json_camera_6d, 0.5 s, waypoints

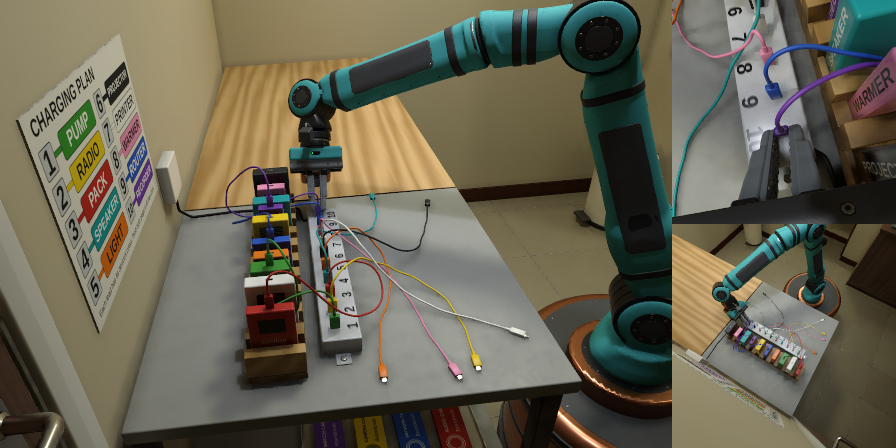R -38 -40 1102, 5 100 -7, -100 5 -7, 11. Base. Camera 1399, -4 -85 -53
{"arm": {"position": [-0.038, -0.040, 1.102], "rotation": [0.063, -0.075, -0.995, -0.997, 0.048, -0.067], "gripper": 0.011}, "base": [0.000, 0.000, 0.000]}

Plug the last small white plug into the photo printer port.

{"arm": {"position": [-0.038, -0.045, 1.102], "rotation": [0.063, -0.077, -0.995, -0.997, 0.047, -0.067], "gripper": 0.022}, "base": [0.000, 0.000, 0.000]}
